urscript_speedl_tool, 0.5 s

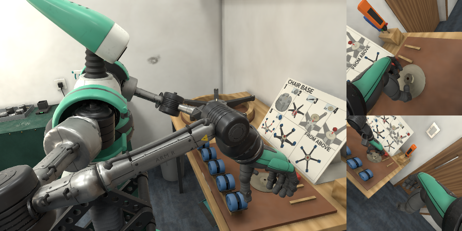R 148 373 404, -1 100 0, 90 1 43, 49, tips 15 15 124, 21 79 125, 4 79 125, -13 80 122, -28 81 109. L 278 600 719, 0 100 1, -94 -1 34, 30, tips 16 -16 107, 16 -78 108, 6 -44 75, -10 -40 66, -22 -39 60. Base. Camera 637, -4 41 91, 100 9 0

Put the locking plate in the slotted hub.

speedl(in_tool([0.000, 0.000, 0.000, 0.00, 0.00, 0.00]), a=5) # right
rq_move(123) # right
set_thumb([0.000, 0.000, 0.000]) # right
set_index([0.000, 0.000, 0.000]) # right
set_middle([0.000, 0.000, 0.000]) # right
set_ring([0.000, 0.000, 0.000]) # right
set_little([0.000, 0.000, 0.000]) # right
speedl(in_tool([0.000, 0.000, 0.050, 0.00, 0.00, 0.00]), a=5) # left
rq_move(176) # left
set_thumb([0.000, 0.000, 0.000]) # left
set_index([0.000, 0.000, 0.000]) # left
set_middle([0.000, 0.000, 0.000]) # left
set_ring([0.000, 0.000, 0.000]) # left
set_little([0.000, 0.000, 0.000]) # left
set_base([0.000, 0.000, 0.000])
